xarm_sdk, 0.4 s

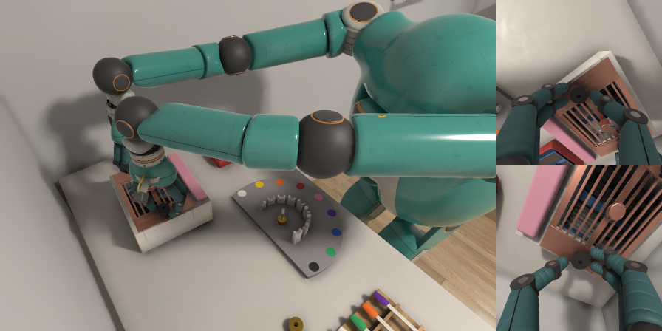R 660 -189 100, 0 0 -100, 65 76 0, 31, tips 0 -25 145, 12 24 146, -12 24 147. L 622 -33 100, 0 -1 -100, 90 -43 0, 32, tips 0 25 145, 12 -24 146, -12 -24 147. Base. Camera 589 418 629, -24 -68 -69, -95 32 2
right.set_servo_cartesian([659.6, -189.2, 99.6, 179.9, 0.2, 139.4])
right.set_gripper_position(210)
right.move_thumb(0.0, -24.5, 145.1)
right.move_index(11.5, 23.7, 146.0)
right.move_middle(-11.5, 23.6, 146.6)
left.set_servo_cartesian([621.9, -33.5, 99.9, 179.9, 0.6, 64.5])
left.set_gripper_position(213)
left.move_thumb(0.0, 24.7, 145.4)
left.move_index(11.5, -24.2, 146.4)
left.move_middle(-11.5, -23.9, 146.5)
base.move(0.0, 0.0, 0.0)

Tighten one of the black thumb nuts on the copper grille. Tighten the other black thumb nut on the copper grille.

right.set_servo_cartesian([660.3, -189.9, 99.3, 179.8, 0.3, 190.1])
right.set_gripper_position(211)
right.move_thumb(0.0, -24.0, 145.1)
right.move_index(11.5, 23.5, 146.0)
right.move_middle(-11.5, 23.5, 146.5)
left.set_servo_cartesian([621.9, -33.1, 100.7, 180.3, 0.5, 115.1])
left.set_gripper_position(214)
left.move_thumb(0.0, 24.8, 145.3)
left.move_index(11.5, -24.0, 146.4)
left.move_middle(-11.5, -24.0, 146.5)
